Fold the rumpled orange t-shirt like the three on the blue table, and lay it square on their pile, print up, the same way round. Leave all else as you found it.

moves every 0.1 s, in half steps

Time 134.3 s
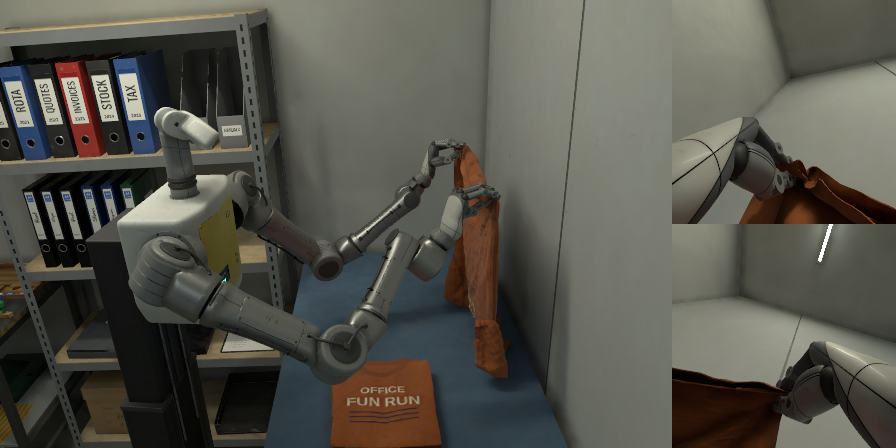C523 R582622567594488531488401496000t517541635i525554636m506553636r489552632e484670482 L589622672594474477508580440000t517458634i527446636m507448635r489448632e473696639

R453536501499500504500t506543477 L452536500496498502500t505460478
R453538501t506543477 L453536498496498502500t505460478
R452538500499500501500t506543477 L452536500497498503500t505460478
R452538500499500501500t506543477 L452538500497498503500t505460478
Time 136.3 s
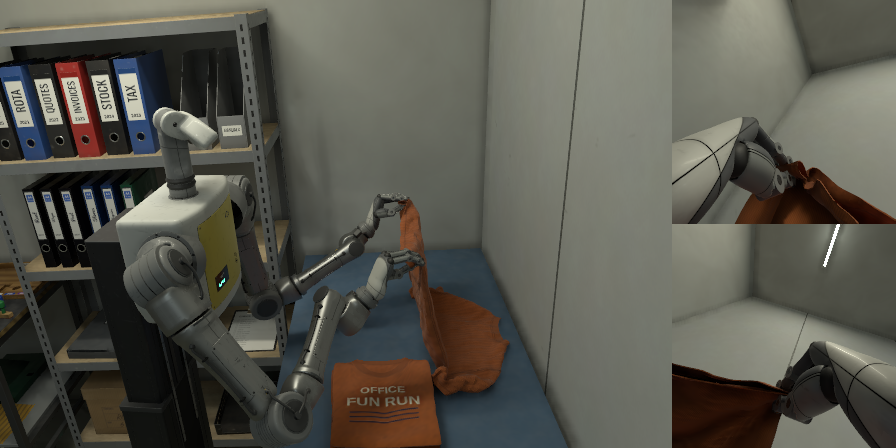C523 R537665570595500532500400500000t517541635i525554636m506553636r489552632e453701472 L544665675597481487505572430000t517458634i527446636m507448635r489448632e424719625

R457542499499500504500t506543477 L456540501494498503500t505460478
R462538500t506543477 L462536500t505460478
R469528502499500501500t506543477 L469528499499500501500t505460478
R480518501t506543477 L482518500499500501500t505460478
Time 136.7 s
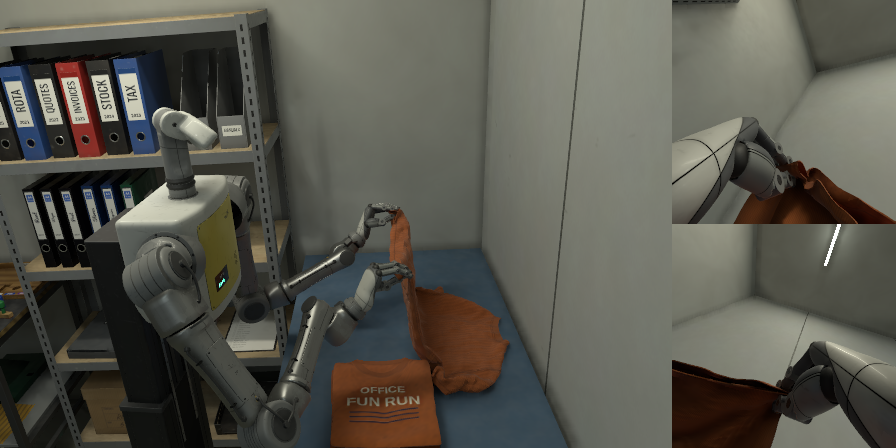C523 R530673570595503532503400501000t517541635i525554636m506553636r489552632e447705471 L536673675598482488504570429000t517458634i527446636m507448635r489448632e415719623

R490508499t506543477 L490508499t505460478
Rt506543477 Lt505460478
Rt506543477 Lt505460478
Rt506543477 Lt505460478
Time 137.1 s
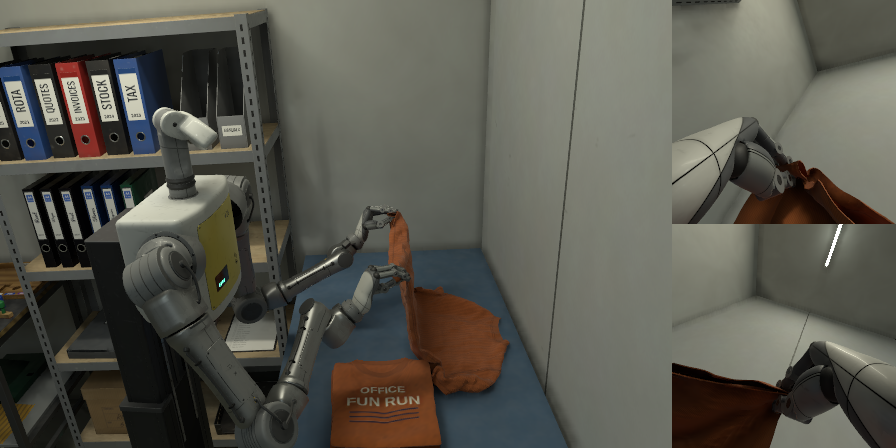C523 R529674570595503532503400501000t517541635i525554636m506553636r489552632e446705471 L535675675598483488504570428000t517458634i527446636m507448635r489448632e413719623

Rt506543477 Lt505460478
Rt506543477 Lt505460478
R500498497t506543477 Lt505460478
Rt506543477 Lt505460478
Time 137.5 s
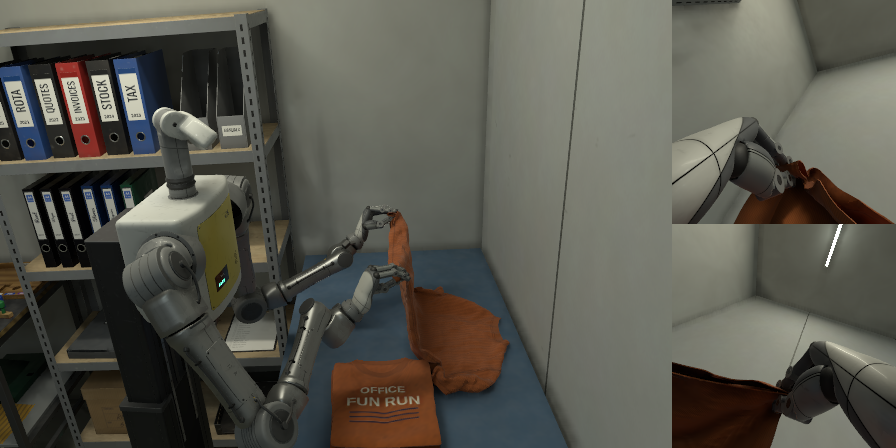C523 R529674570595503532503400501000t517541635i525554636m506553636r489552632e446705471 L535674675598483488504570428000t517458634i527446636m507448635r489448632e413719623

Rt506543477 Lt505460478
Rt506543477 Lt505460478
Rt506543477 Lt505460478
Rt506543477 Lt505460478
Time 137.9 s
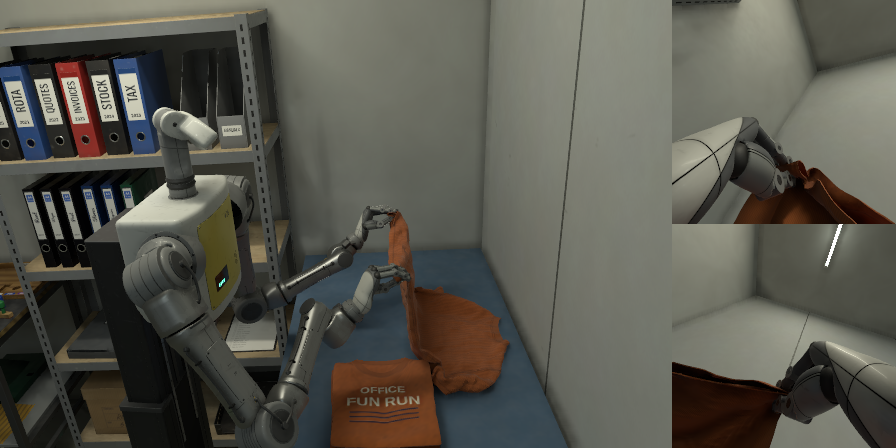C523 R529674570595503532503400501000t517541635i525554636m506553636r489552632e446705471 L535674675598483488504570428000t517458634i527446636m507448635r489448632e413719623

Rt506543477 Lt505460478
Rt506543477 Lt505460478
Rt506543477 Lt505460478
Rt506543477 Lt505460478
Rt506543477 Lt505460478
R500498497t506543477 L500496497t505460478
R503498497t506543477 L503496497t505460478 B498500500
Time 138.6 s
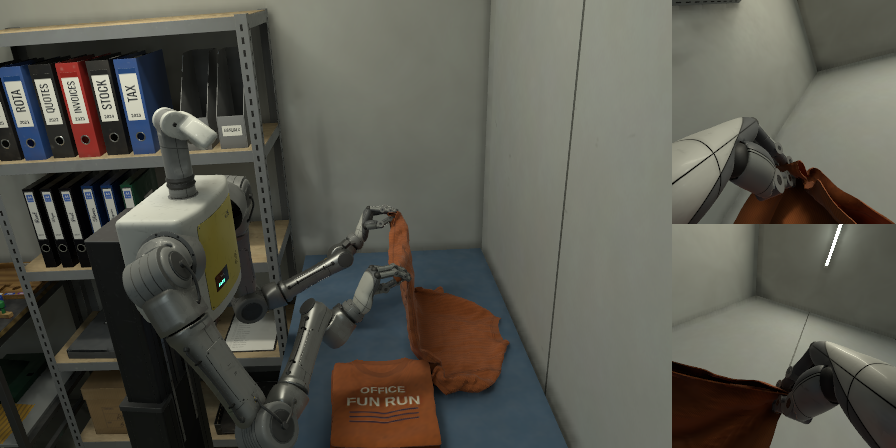C523 R530674570595503532503400501000t517541635i525554636m506553636r489552632e446705471 L536674675598483488504570428000t517458634i527446636m507448635r489448632e414719623

R504498498t506543477 L506498497t505460478 B497500501
R504496498t506543477 L507498498t505460478 B495500501
R507496498t506543477 L508496497t505460478 B494499501
R513498495t506543477 L511496497t505460478 B493499500
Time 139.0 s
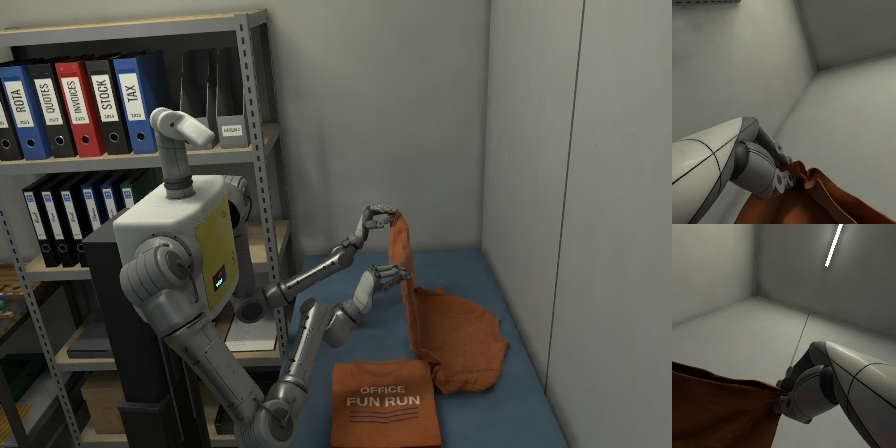C523 R529674571595503532503400501000t517541635i525554636m506553636r489552632e445705472 L535674675598483489504570428000t517458634i527446636m507448635r489448632e414719623

R514498494t506543477 L514496496t505460478 B492499501
R517498494t506543477 L518498495t505460478 B491499501
R518498498t506543477 L520498496t505460478 B490498501
R520498496500502500500t506543477 L521498495t505460478 B489498501
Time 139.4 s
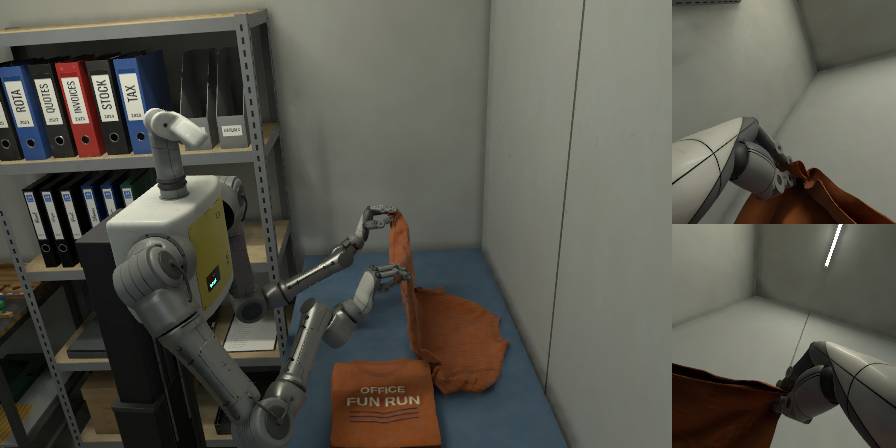C523 R530674570595503532503400501000t517541635i525554636m506553636r489552632e444704472 L536675675598483489504570428000t517458634i527446636m507448635r489448632e414719623

R522498493t506543477 L524496495t505460478 B487499501
R522496493t506543477 L527496494t505460478 B486499501
R525496496t506543477e521488503 L528496496t505460478 B486498501
R528498496t506543477e521486503 L529498494500502500500t505460478 B485498502
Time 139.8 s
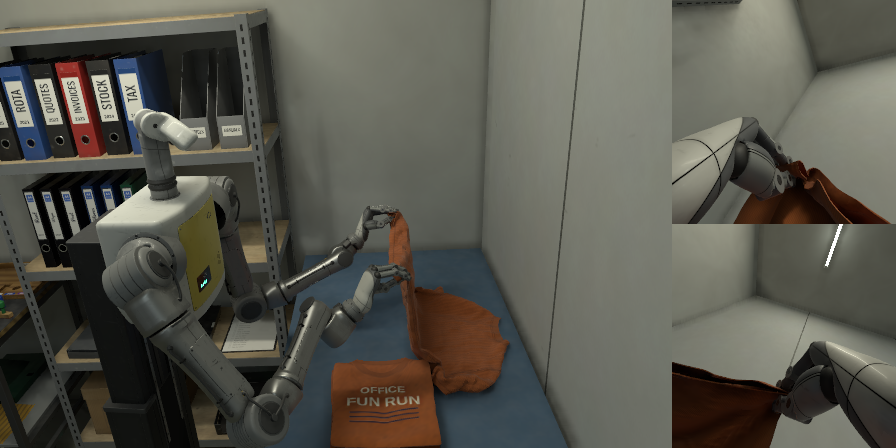C523 R530674570595503532503400501000t517541635i525554636m506553636r489552632e441702473 L536674675598483489504570428000t517458634i527446636m507448635r489448632e413719624

R531498493t506543477e520488505 L531496493t505460478 B485498502
R528498493t506543477e519488506 L532498494t505460478 B484498502
R529496494t506543477e519488506 L532496494t505460478 B483498502
R532498491500502500500t506543477e519488509 L535496494t505460478 B482498502
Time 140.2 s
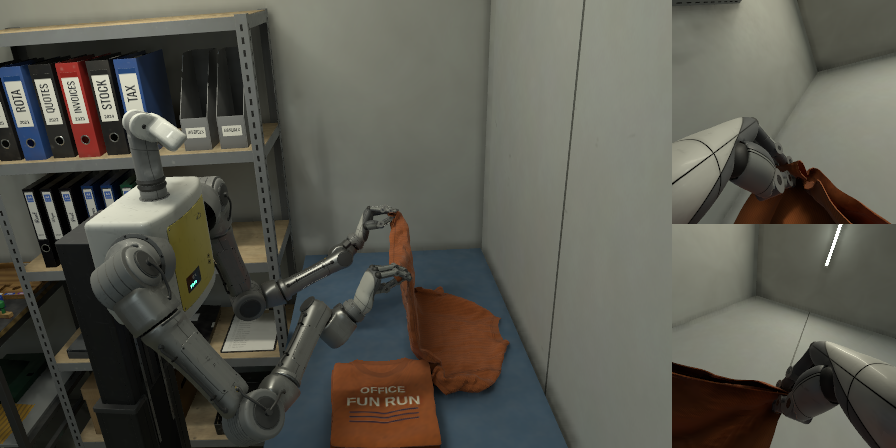C523 R530674570595503532503400501000t517541635i525554636m506553636r489552632e439700475 L536675675598483489504570428000t517458634i527446636m507448635r489448632e412718625

R531498493t506543477e519488509 L535496494t505460478 B483498502
R532498494t506543477e520486510 L535496494t505460478 B483498502
R535498494t506543477e520486510 L536498493t505460478 B482498501
R534498495t506543477e520486510 L536498493500502500500t505460478 B482497501
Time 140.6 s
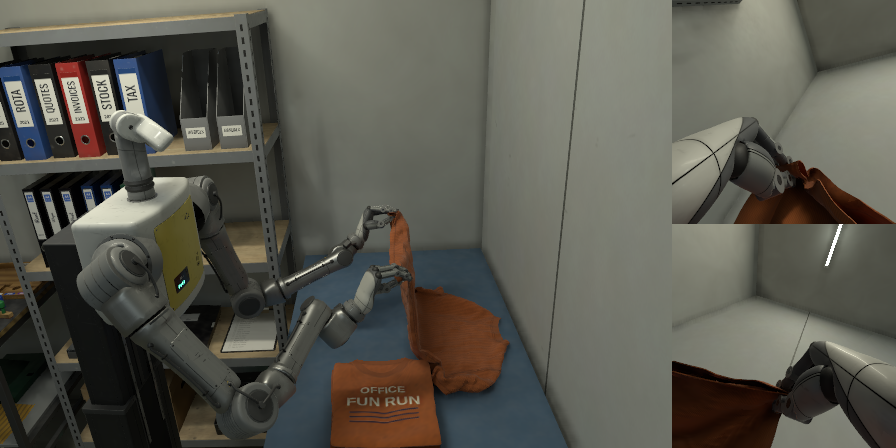C523 R530675570595503532503400501000t517541635i525554636m506553636r489552632e436697477 L536675675598483489504570428000t517458634i527446636m507448635r489448632e412716626

R531496493t506543477e520486510 L534496493t505460478 B482497502
R532496491501502501500t506543477e519486512 L535496494t505460478 B482498502
R534498493t506543477 L536496493t505460478 B482498502
R531498496t506543477 L535496494t505460478 B483498502
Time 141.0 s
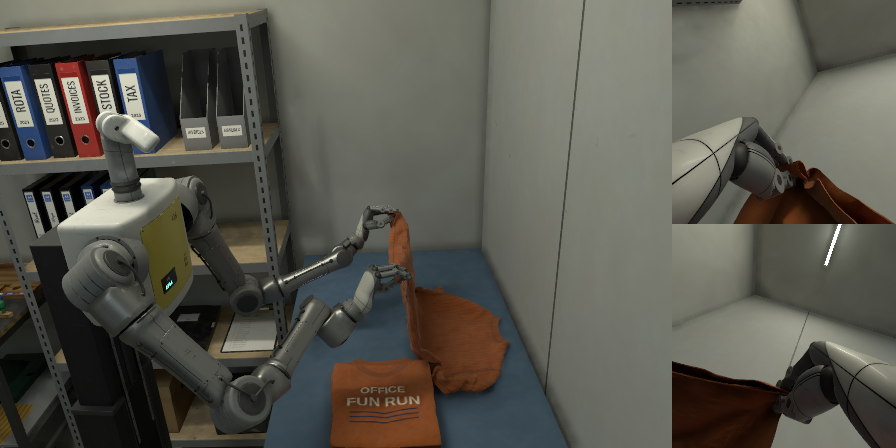C523 R530674570595503532503400501000t517541635i525554636m506553636r489552632e432695479 L536674675598482489504570428000t517458634i527446636m507448635r489448632e411714627

R529498494t506543477 L534498495t505460478 B483498502
R531498493t506543477 L532496494t505460478 B484498501
R529498494t506543477 L531496493t505460478 B484498501
R527496494500502500500t506543477 L531496493t505460478 B485498502
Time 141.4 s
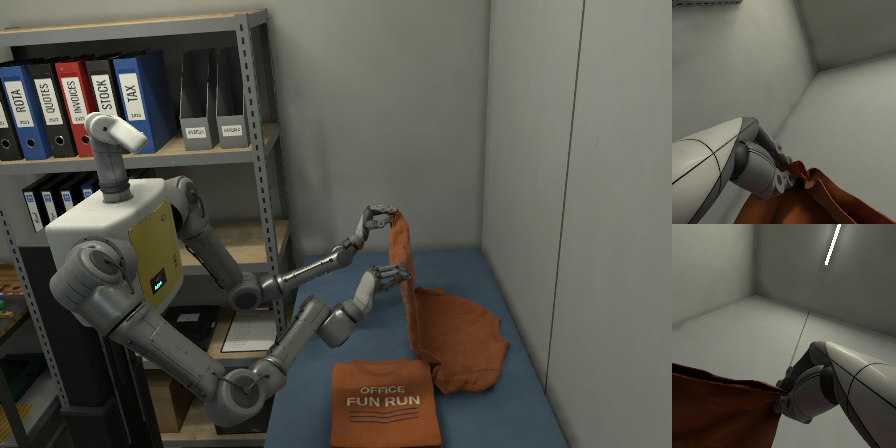C523 R530675570595503532503400501000t517541635i525554636m506553636r489552632e429692481 L536674675598482489505570428000t517458634i527446636m507448635r489448632e410712628

R525496493t506543477 L529498494t505460478 B485498502
R524496495t506543477 L525496496500502500500t505460478 B486498502
R524498495t506543477 L524496495t505460478 B487499501
R521498495t506543477 L521496495t505460478 B489499501
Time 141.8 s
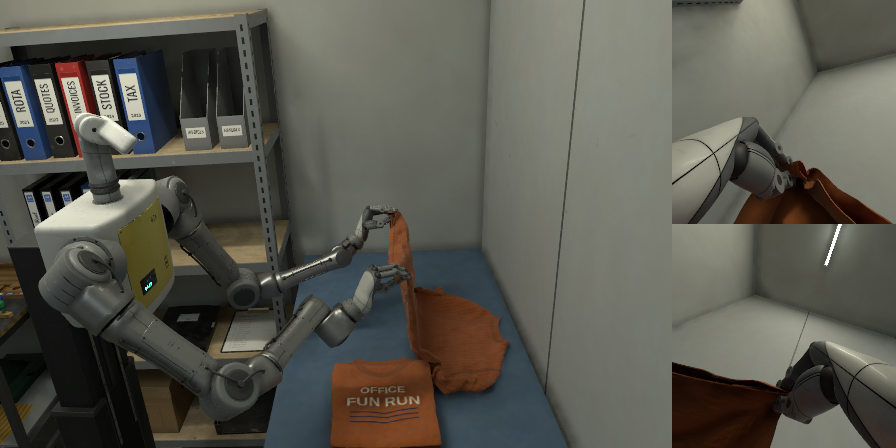C523 R530674570595503532503400501000t517541635i525554636m506553636r489552632e426690484 L535674675598482489504570428000t517458634i527446636m507448635r489448632e409710630

R518498495t506543477 L521498495t505460478 B490499501
R517498496t506543477e516484509 L520498496t505460478 B490498501
R514498496t506543477 L517496496t505460478 B491499501
R510496495t506543477 L513494495t505460478 B492499501
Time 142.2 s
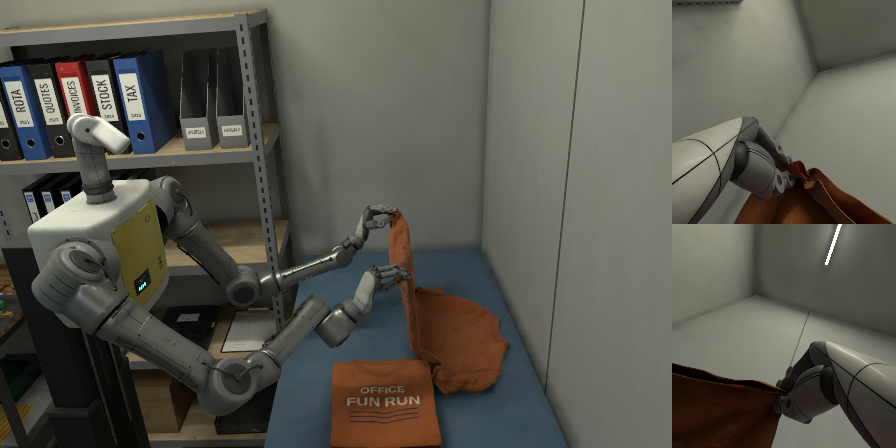C523 R530675570595503532503400501000t517541635i525554636m506553636r489552632e425687486 L535674676598482489505570428000t517458634i527446636m507448635r489448632e409708630

R507496495t506543477 L508496497t505460478 B494499501
R508498497t506543477 L508498497t505460478 B495499500
R506498497t506543477 L506496497t505460478 B497500500
R503498497t506543477 L504498496t505460478 B498500500
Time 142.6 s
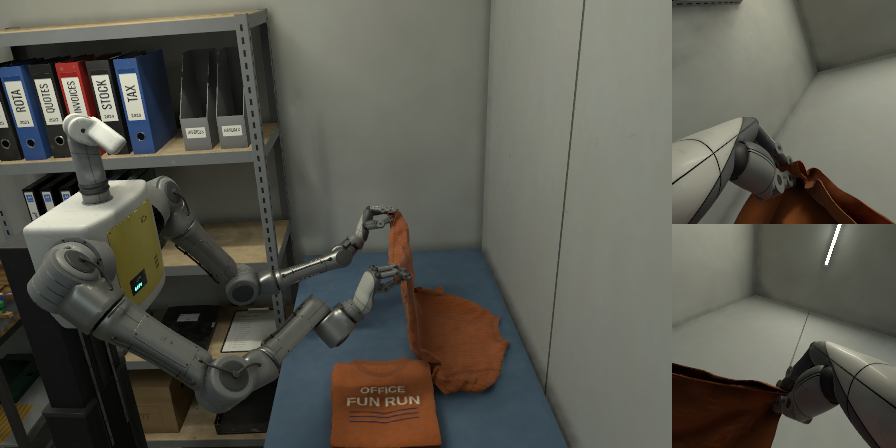C523 R530674570595503532503400501000t517541635i525554636m506553636r489552632e424686487 L536674676598482489505570428000t517458634i527446636m507448635r489448632e408707630

Rt506543477 Lt505460478
Rt506543477 Lt505460478
Rt506543477 Lt505460478
Rt506543477 Lt505460478
Rt506543477 Lt505460478
Rt506543477 Lt505460478
Rt506543477 Lt505460478
Rt506543477 Lt505460478
Rt506543477 Lt505460478
Rt506543477 Lt505460478
Rt506543477 Lt505460478
R494500497t506543477 L494500497t505460478
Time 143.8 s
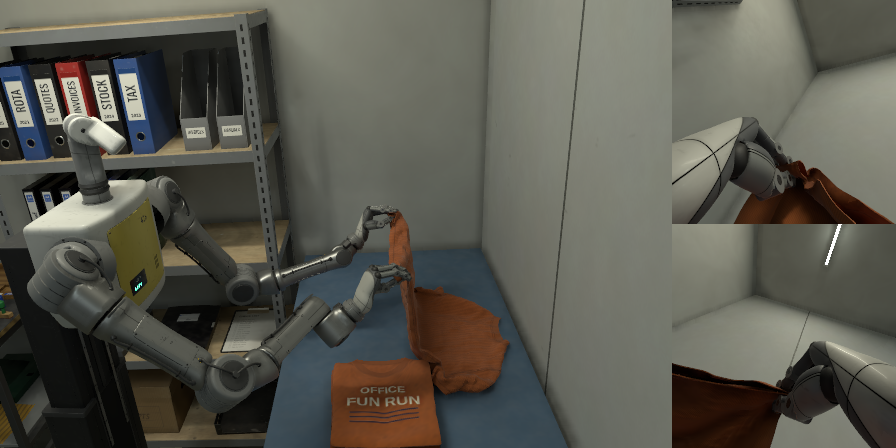C523 R530674571595503532503400501000t517541635i525554636m506553636r489552632e423686487 L536675676598482489505570428000t517458634i527446636m507448635r489448632e408707630

R486508498499500501500t506543477 L486508498500500503500t505460478
R473518500t506543477 L474516498t505460478
R460528499499500504500t506543477 L462526500500498506500t505460478
R453534501499500504500t506543477 L453534501500498506500t505460478
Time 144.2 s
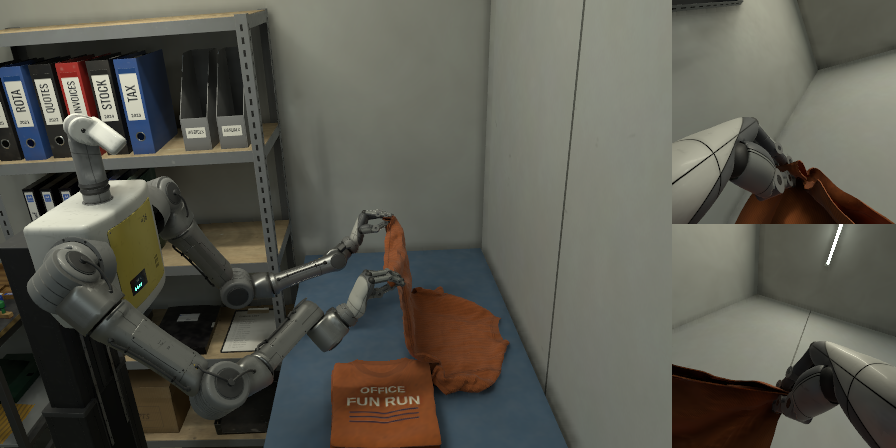C523 R524679571595506532506400502000t517541635i525554636m506553636r489552632e420689485 L530680676598486490503570428000t517458634i527446636m507448635r489448632e404709630

R452538500499500504500t506543477 L452538500500498506500t505460478
R453540501499500504500t506543477 L452540500500498506500t505460478
R453540501497500506500t506543477e475522491 L453540501500496508500t505460478
R453540501497500506500t506543477e477520490 L453538501500496508500t505460478
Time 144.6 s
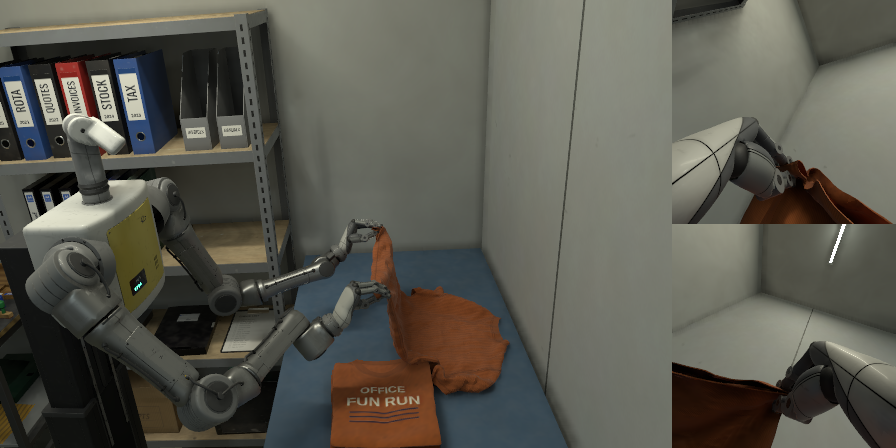C523 R515688571594510532509400503000t517541635i525554636m506553636r489552632e414695483 L521688676599491492501570429000t517458634i527446636m507448635r489448632e394713627

R452538500499500504500t506543477 L453536498502498507500t505460478
R452540500499500504500t506543477 L452538500500498506500t505460478
R453540501499500504500t506543477 L453538501500498506500t505460478
R453540501499500504500t506543477 L453540501499498507500t505460478
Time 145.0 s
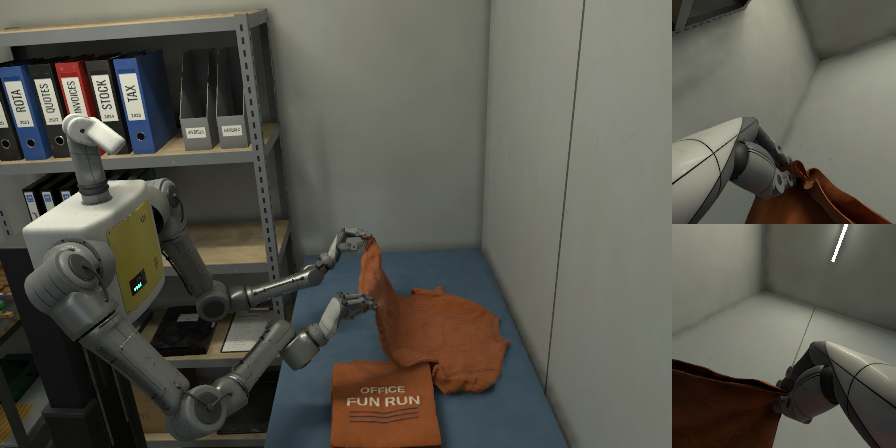C523 R506697572594513532513401504000t517541635i525554636m506553636r489552632e407700481 L512697677600496494498570429000t517458634i527446636m507448635r489448632e385717625

R453540501497500506500t506543477 L453538501502498507500t505460478
R453540501497500506500t506543477e474516493 L452538500502498507500t505460478
R453538501499500504500t506543477 L452538500502498507500t505460478
R453538501499500504500t506543477 L453538501499498507500t505460478
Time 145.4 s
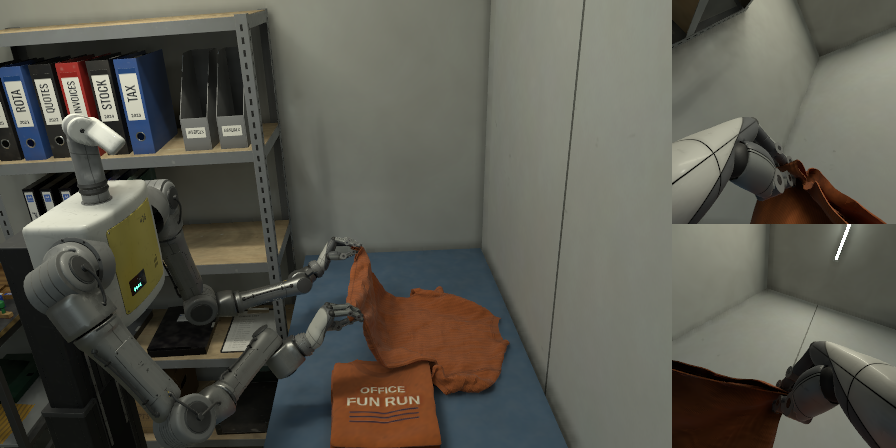C523 R496705572593517531516401506000t517541635i525554636m506553636r489552632e401704480 L502706677600501495496571429000t517458634i527446636m507449635r489448632e375718624

R453540501499500504500t506543477 L453538501499498507500t505460478
R450540501497500506500t506543477 L453540501500498508500t505460478
R452540500497500506500t506543477i492475487 L453538501502498507500t505460478
R453538501499500504500t506543477 L455538499500498506500t505460478
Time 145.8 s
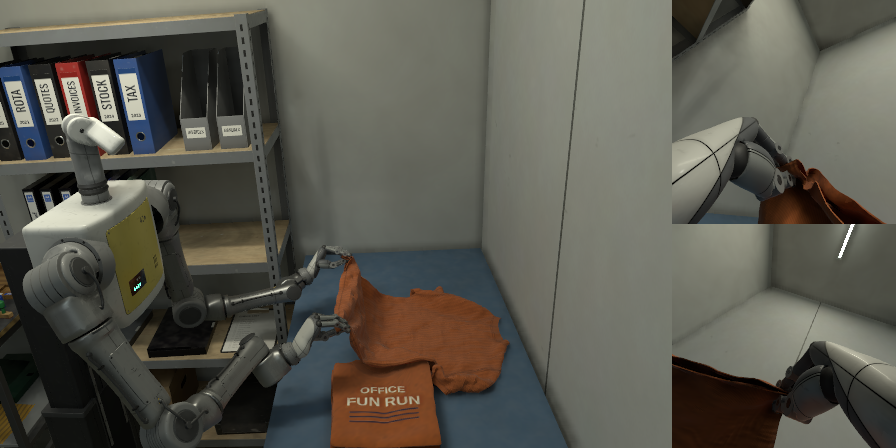C523 R487714573593521531520402507000t517541635i526554636m506553636r489552632e394708479 L493714678600507497493570429000t517458634i527446636m507449635r489448632e367719623

R453540501500500506500t506543477i492475487e476510497 L453540498500498506500t505460478
R453540501500500506500t506543477 L453538498500498508500t505460478
R455540499497500506500t506543477 L453538501500498508500t505460478
R453540501t506543477 L453538501502498507500t505460478
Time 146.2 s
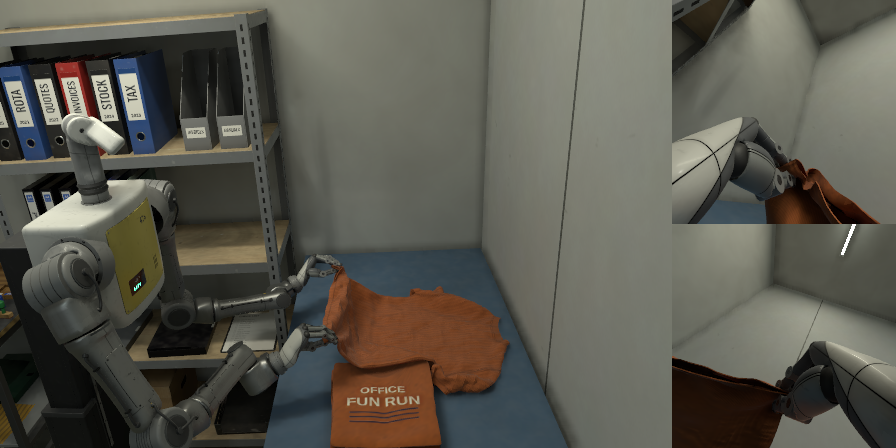C523 R478723573592525530524403508000t517541635i526554636m506553636r489552632e388711479 L484723678599512498490570429000t517458634i527446636m507449635r489448632e358719622

R453540501499500504500t506543477 L453540501500498506500t505460478
R453540501497500506500t506543477 L453538501500498506500t505460478
R453540501497500506500t506543477 L453538501500498508500t505460478
R453540501499500504500t506543477 L453538501500498508500t505460478
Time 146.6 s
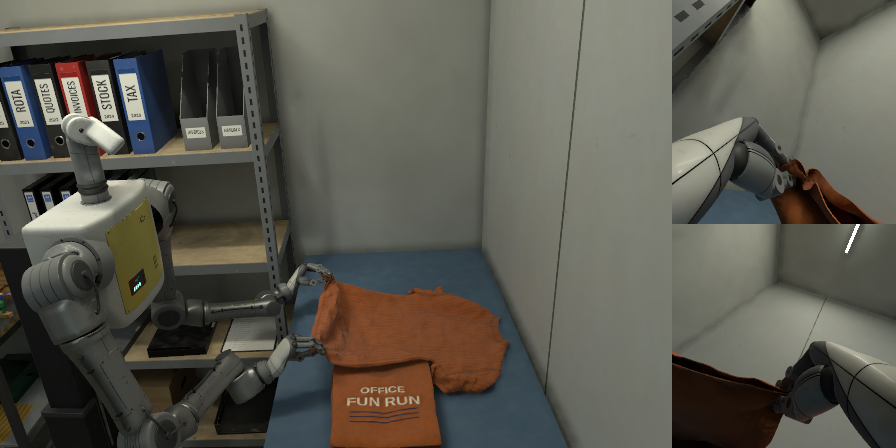C523 R468732574591529530527404509000t517541635i526554636m506553636r489552632e381714479 L474732679599517500488569429000t517458634i527446636m507449635r489448632e351719621

R453540501499500504500t506543477e477508501 L453538501500498508500t505460478
R453538501497500506500t506543477 L453540501502498507500t505460478
R453540501497500506500t506543477 L455540499502498507500t505460478
R458538502499500504500t506543477 L456536501500498506500t505460478
